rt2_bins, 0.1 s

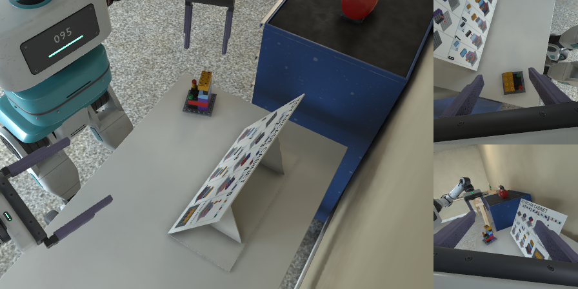R 456 -198 1127, 11 99 -7, 92 -13 -37, 128. L 311 323 1009, 24 -41 -88, -87 -50 -1, 96. Base. Camera 900 -369 1824, -35 46 -82, 76 65 4

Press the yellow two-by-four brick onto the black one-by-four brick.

1 128 128 128 128 128 128 0 128 128 128 128 128 128 63 128 128 128
